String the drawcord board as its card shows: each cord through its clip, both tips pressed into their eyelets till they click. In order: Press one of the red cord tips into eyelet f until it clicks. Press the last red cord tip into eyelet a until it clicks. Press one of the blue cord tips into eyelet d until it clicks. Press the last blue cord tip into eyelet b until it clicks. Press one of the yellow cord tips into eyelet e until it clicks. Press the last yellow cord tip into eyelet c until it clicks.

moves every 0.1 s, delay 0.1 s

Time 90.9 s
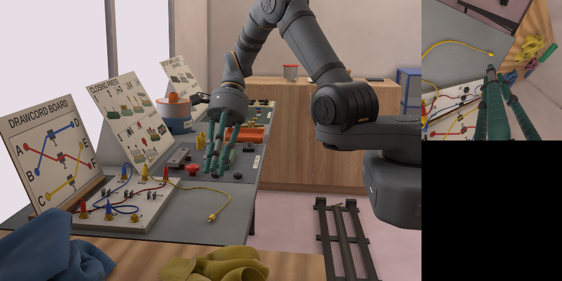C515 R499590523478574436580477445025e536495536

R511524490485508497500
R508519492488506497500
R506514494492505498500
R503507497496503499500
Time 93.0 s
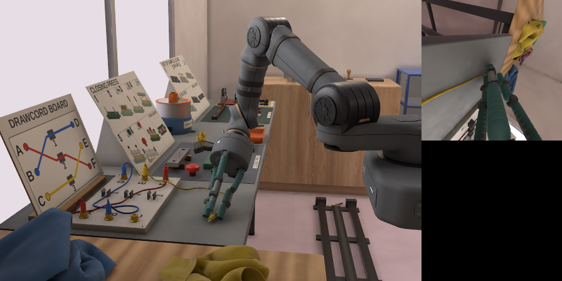C515 R497607507472559424571459442025e530510542

R500503500501500500490
hold
hold
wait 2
R498501501500500500481
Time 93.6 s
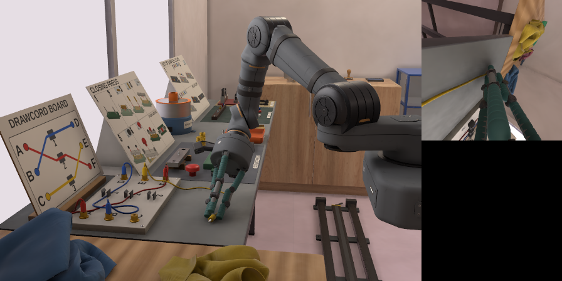C515 R497608507472559424571459442016e530510542

hold
hold
hold
hold
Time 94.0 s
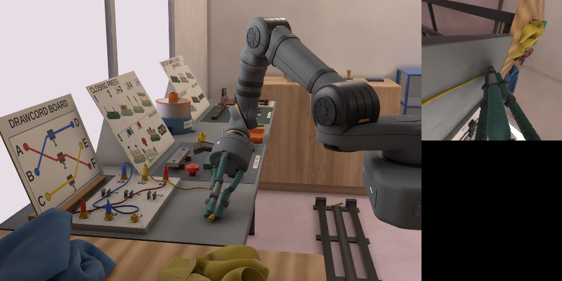C515 R496608507472559424571459442015e530510542

hold
hold
R500496500501499501500
R500491499503498501500
R499487499505498501500
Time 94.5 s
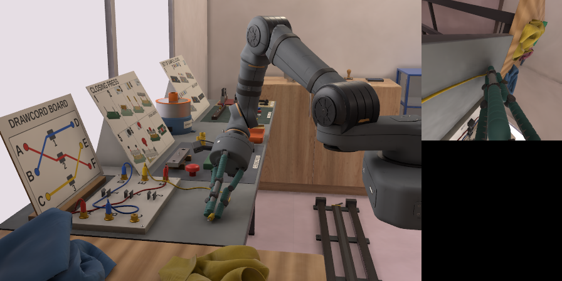C515 R496606507473560425572461442015e530508540

R498484499506497501500
R498479500507495501500
R498476500509494502500
R497473499512493503500
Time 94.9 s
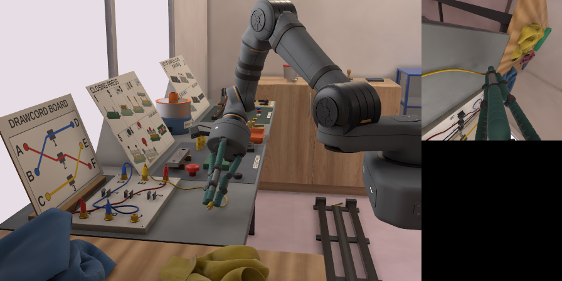C515 R496598507476568431576470443015e532498531

R496470499514492503500
R496470499515491503500
R495471500515491503500
R495472500515491503500
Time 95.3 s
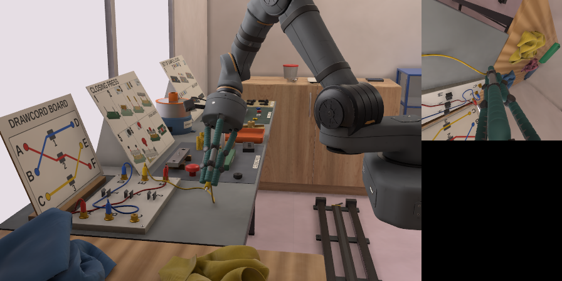C515 R494585507479581445584486448015e537485514

R494472500516491503500
R494472500516491503500
R495472499515491503500
R495472500515491503500
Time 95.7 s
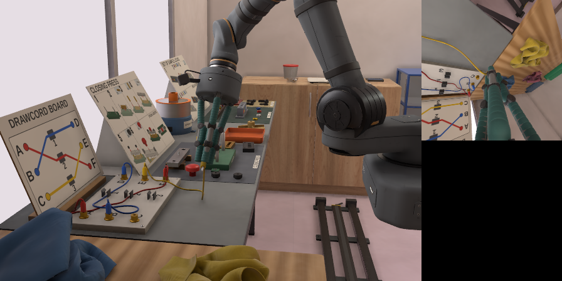C515 R492572507481591464591502458015e544477498

R495471500516491503500
R495471500516491503500
R495471500516491503500
R494471500516491503500
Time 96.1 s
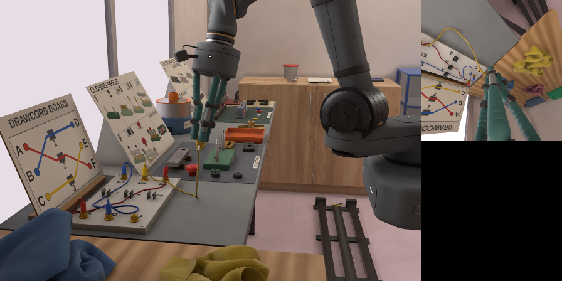C515 R490560507480597484595515473015e552473486

R494471500516491503500
R494471500516491503500e513498477
R495471500516491503500
R495471500516491503500
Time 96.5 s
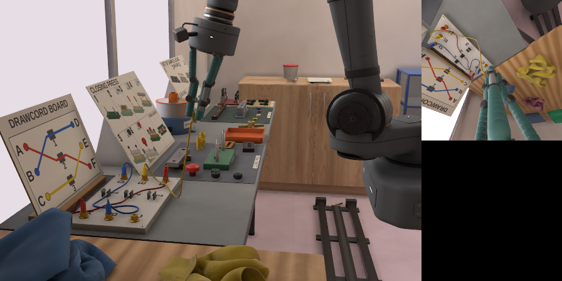C515 R487547507476597505597524491015e558472476

R494470501516491504500
R494471501516491504500
R494471500516492503500
R491471501515492503500
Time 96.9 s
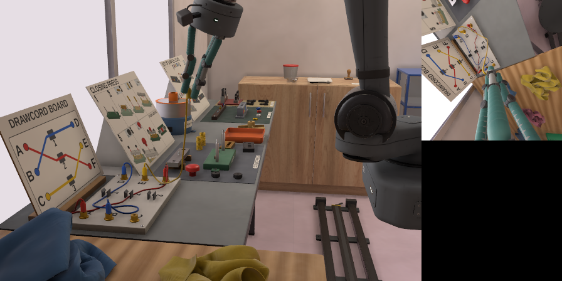C515 R485534507469592524595530511015e564472470

R487473502514492503500
R482477505513493503500
R479481507511494502500
R477484508509495502500
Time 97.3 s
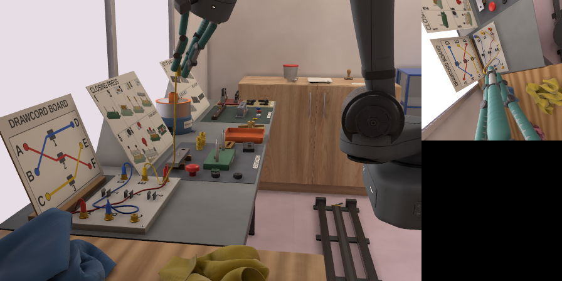C515 R478524509462585537592530526015e563472468

R478488508507496502500
R479491508504497502500
R480494508503498501500
R483498507
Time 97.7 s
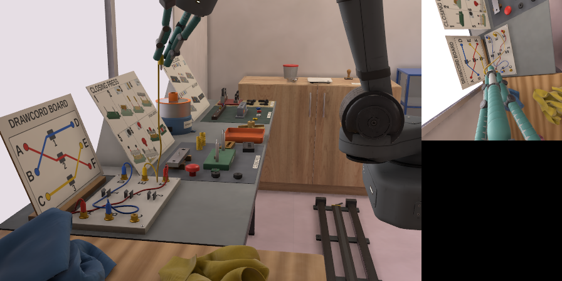C515 R468520512459581541590529533015e555473470

R488500505
R494500502500500501500
hold
hold
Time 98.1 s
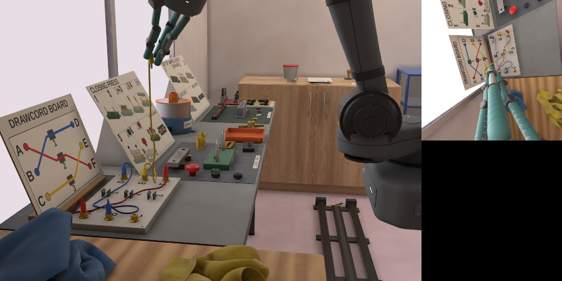C515 R465520513459581542590529533015e552473471

hold
hold
hold
hold
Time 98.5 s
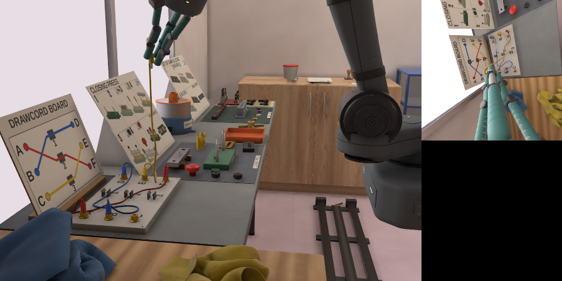C515 R465520513458581542590529533015e553473471

hold
hold
hold
hold
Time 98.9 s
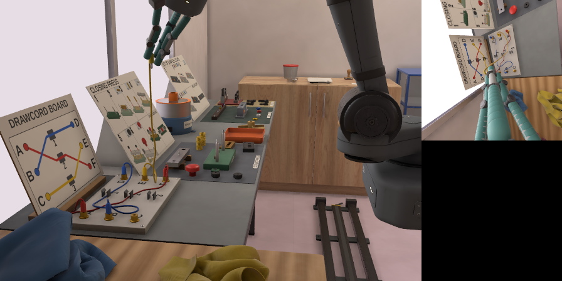C515 R465520513458581542590529533015e553473471

hold
R499501500
R498503499
R497504498
R496505497
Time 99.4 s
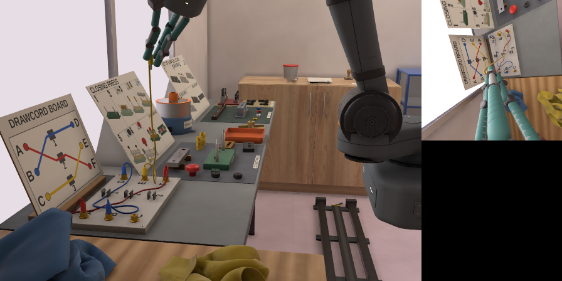C515 R464521513459581542590529533015e552474471

R495508496
R495511495
R496515493
R498517492
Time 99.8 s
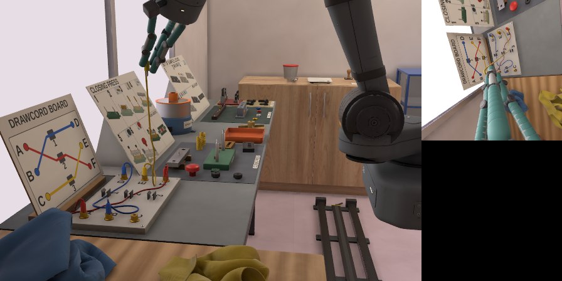C515 R462526511459581542590529533015e551474470

R499519490500501500500
R500521489
R501525488
R500528487
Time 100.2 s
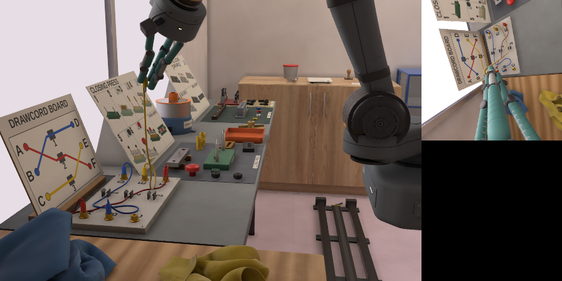C515 R462535506459581542590529532015e552474467

R498530487
R496530487499500500500
R490530491
R484529497
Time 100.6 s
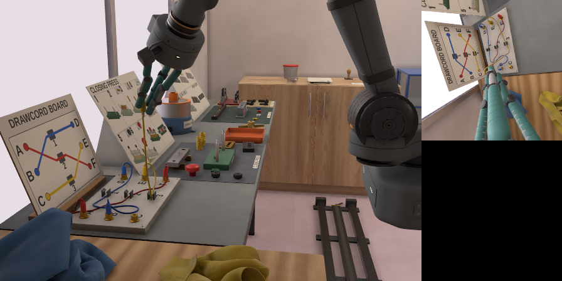C515 R460548501459581542590529531015e548476465

R477528503
R471526508
R468525515
R468525521500499501500
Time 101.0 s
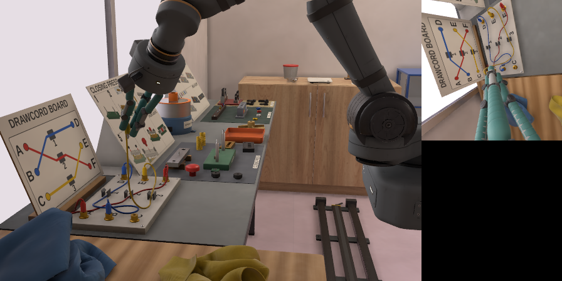C515 R449560504460581542591529531015e535482467

R472526526
R476527528
R483525525
R489522521
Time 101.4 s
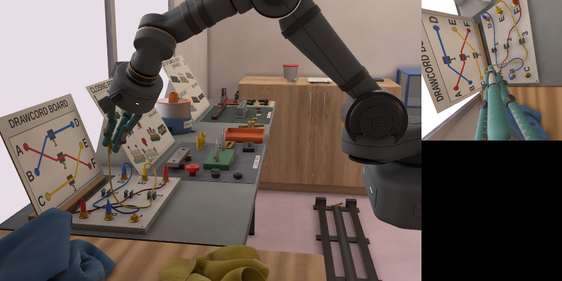C515 R438572515459581542590529532015e523490475

R494516517
R497511512
R498506506
hold
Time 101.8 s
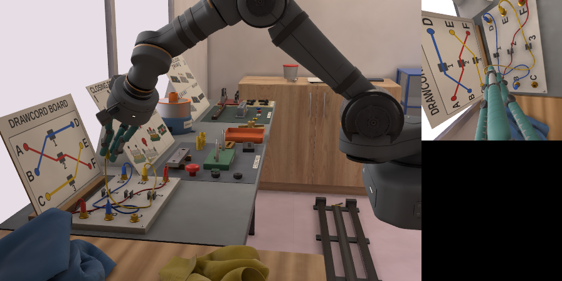C515 R436577520459581542590530532015e520493478

hold
hold
hold
R509503489
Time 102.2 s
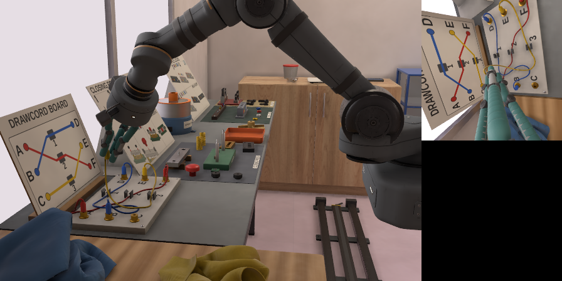C515 R436577520459581542590530532015e520493478

R518507476
R525509464
R529511459
R530513458
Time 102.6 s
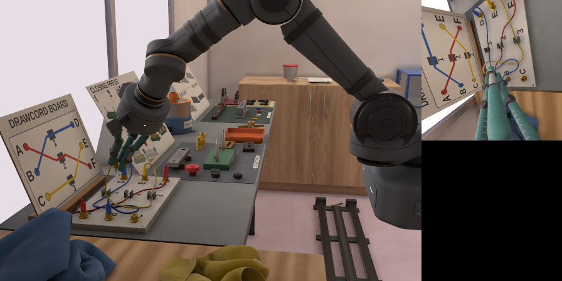C515 R446581507458581542590530532015e527490468

R529514460
R521520471
R513526483
R505528493
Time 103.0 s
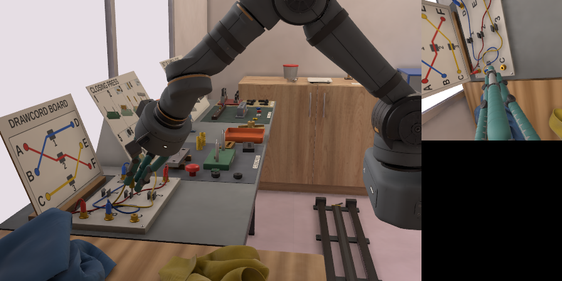C515 R456589494458581542590530532015e533493459

R501525498
R500515500
hold
hold
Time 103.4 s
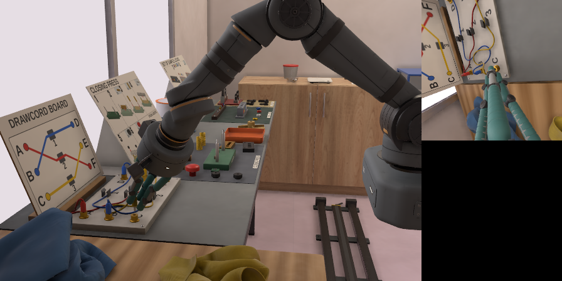C515 R456596494459581542590530532015e531497459

hold
hold
R499503500500500501500
R499506501
R499507501
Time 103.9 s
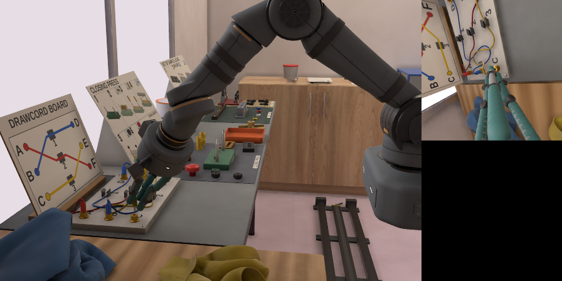C515 R456597494458580542590530532015e531498458

R499507500
R500507499
R501506500
R501507500500499500500
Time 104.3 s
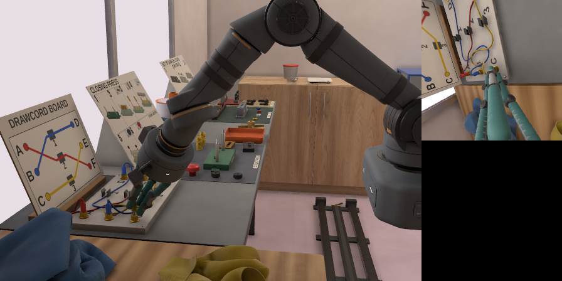C515 R456599494458580542590531532015e530500458

R501509499
R501509499
R501510499
R501511499
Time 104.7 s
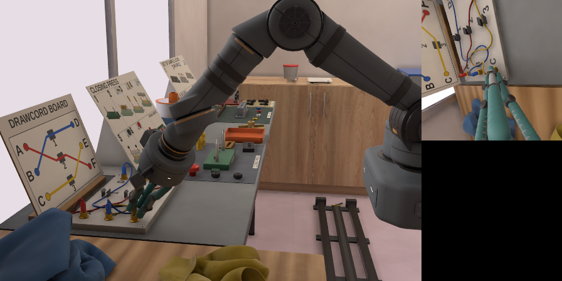C515 R456601494457579543589531532015e531502458

R502510498
R502511498
R502513499
hold
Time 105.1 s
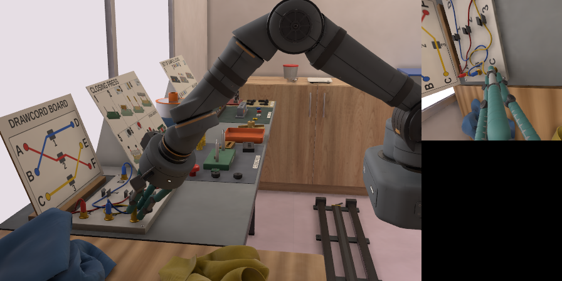C515 R456602494456579543589532533015e531503458

R502514499
hold
hold
R500503499499500498500
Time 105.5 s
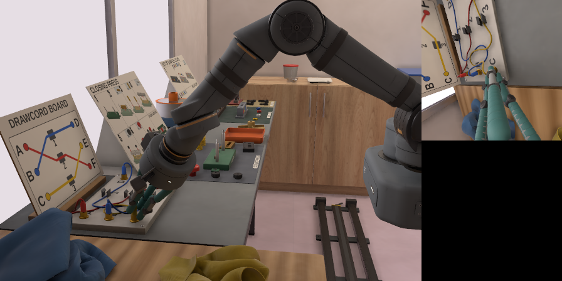C515 R456602494455578543589532533015e531503458

R502503499
R502500499498500498500
R502498499
R502497499
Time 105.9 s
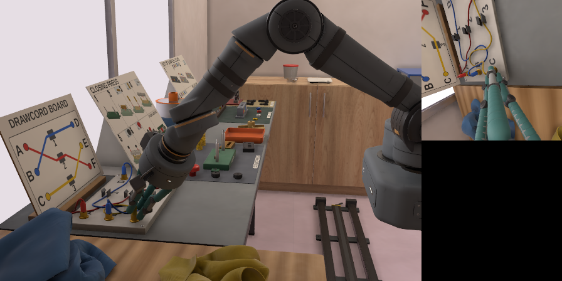C515 R456602494457580542589531532015e531502458

hold
hold
R502497498501500500510
R503495498
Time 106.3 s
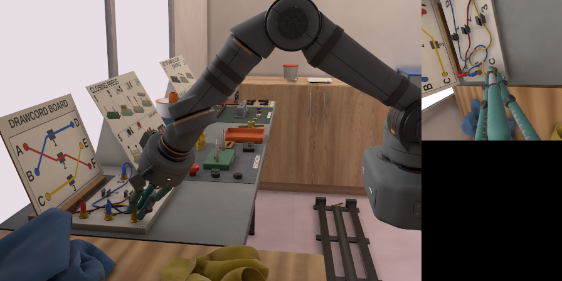C515 R456602494457580542589531532015e531502458

R504492496
R505491496
R504489496
R505488496
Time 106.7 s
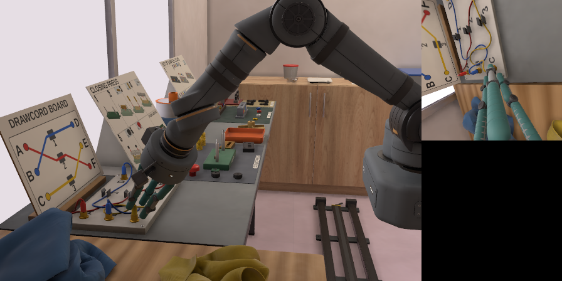C515 R458598493457580543589531533025e533498457

R503491497
hold
hold
hold
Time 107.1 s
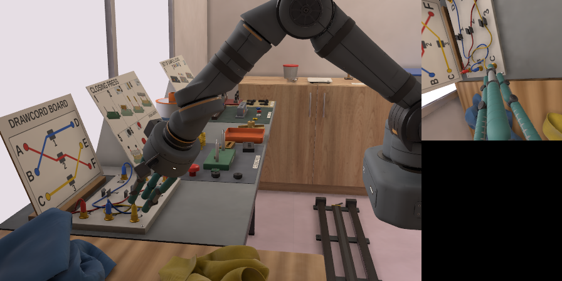C515 R459595491457580543589531533025e534497456

R501488499
R503475498499500500504
R507465497499499499500
R512460499499498498540
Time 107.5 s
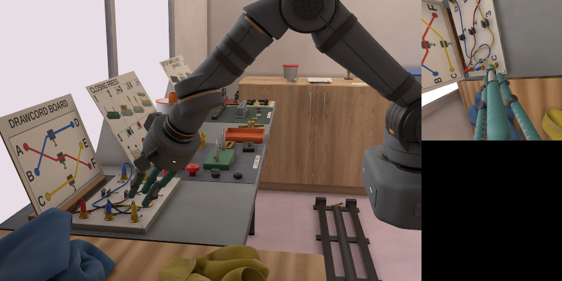C515 R460588491457580542589531533029e538490457

R521461502497494496540
R529465506496491494540
R533469509495490493540
R532472508495490492540
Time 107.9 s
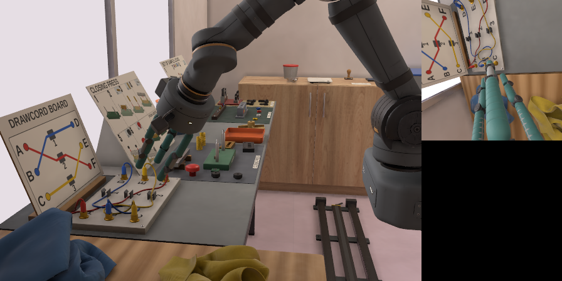C515 R469572492458584534587527540053e552477461

R526479506495491493540
R519486504496494495540
R510493502498497497540
R503498500500499498540
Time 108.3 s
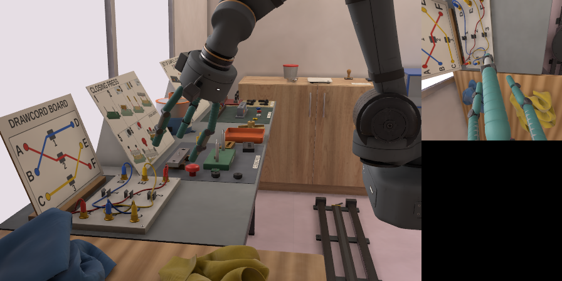C515 R480563495461589525584523548089e561473465

R500500500500500499535
hold
hold
hold
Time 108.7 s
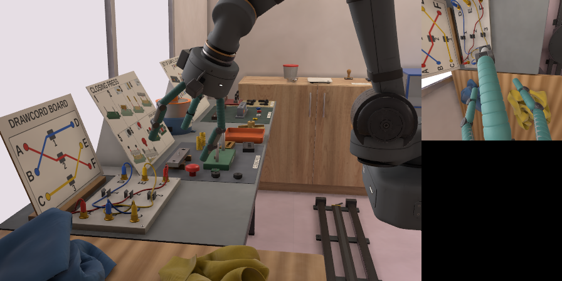C515 R480563495462589524584522549124e561473465

hold
hold
hold
hold
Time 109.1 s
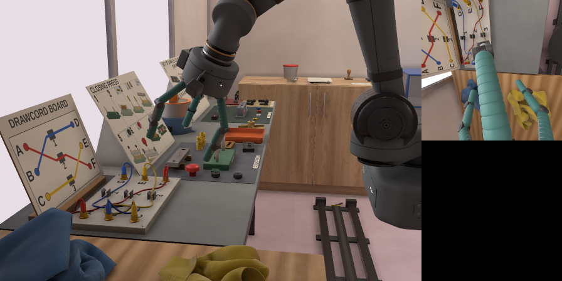C515 R480563495462589524584522549128e561473465

hold
hold
hold
hold
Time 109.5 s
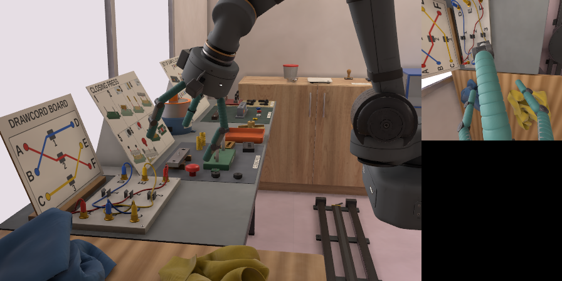C515 R480563495462589524584522549128e561473465

done
